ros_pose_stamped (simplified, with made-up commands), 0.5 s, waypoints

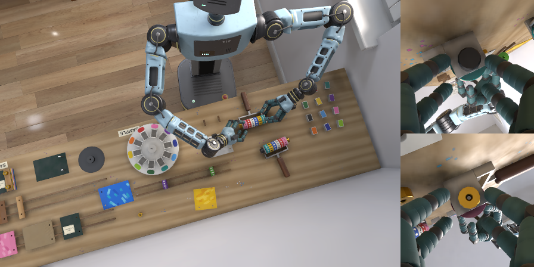R 462 84 45, -39 75 -53, -89 -16 42, 34, tips 19 -25 131, 19 25 131, -19 24 131, -19 -25 131. L 423 214 50, 39 -76 -53, 89 15 43, 34, tips 18 26 131, 19 -25 131, -19 -25 131, -19 25 131. Base. Camera 603 -139 1164, -12 2 -99, 13 99 0
right_pose: {position: {x: 0.4622, y: 0.0837, z: 0.0455}, orientation: {x: -0.604, y: 0.633, z: 0.465, w: 0.136}}
right_gripper: {position: 0.0342}
right_thumb: {thumb_x: 0.0186, thumb_y: -0.0252, thumb_z: 0.1308}
right_index: {index_x: 0.0186, index_y: 0.0252, index_z: 0.1312}
right_middle: {middle_x: -0.0186, middle_y: 0.0245, middle_z: 0.1308}
right_ring: {ring_x: -0.0186, ring_y: -0.0252, ring_z: 0.1311}
left_pose: {position: {x: 0.4230, y: 0.2144, z: 0.0495}, orientation: {x: 0.636, y: 0.599, z: -0.134, w: 0.468}}
left_gripper: {position: 0.0341}
left_thumb: {thumb_x: 0.0184, thumb_y: 0.0255, thumb_z: 0.1307}
left_index: {index_x: 0.0186, index_y: -0.0248, index_z: 0.1308}
left_middle: {middle_x: -0.0186, middle_y: -0.0248, middle_z: 0.1312}
left_ring: {ring_x: -0.0186, ring_y: 0.0247, ring_z: 0.1311}
base: {forward: 0.0000, left: 0.0000, turn_left: 0.000}

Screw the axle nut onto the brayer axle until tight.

right_pose: {position: {x: 0.4515, y: 0.0865, z: 0.0485}, orientation: {x: -0.698, y: 0.553, z: 0.324, w: 0.319}}
right_thumb: {thumb_x: 0.0186, thumb_y: -0.0251, thumb_z: 0.1308}
right_index: {index_x: 0.0186, index_y: 0.0251, index_z: 0.1313}
right_middle: {middle_x: -0.0186, middle_y: 0.0249, middle_z: 0.1309}
right_ring: {ring_x: -0.0186, ring_y: -0.0248, ring_z: 0.1311}
left_pose: {position: {x: 0.4351, y: 0.2144, z: 0.0496}, orientation: {x: 0.553, y: 0.699, z: -0.318, w: 0.323}}
left_thumb: {thumb_x: 0.0184, thumb_y: 0.0254, thumb_z: 0.1307}
left_index: {index_x: 0.0186, index_y: -0.0256, index_z: 0.1310}
left_middle: {middle_x: -0.0186, middle_y: -0.0251, middle_z: 0.1313}
left_ring: {ring_x: -0.0186, ring_y: 0.0250, ring_z: 0.1312}
base: {forward: 0.0000, left: -0.0001, turn_left: 0.000}
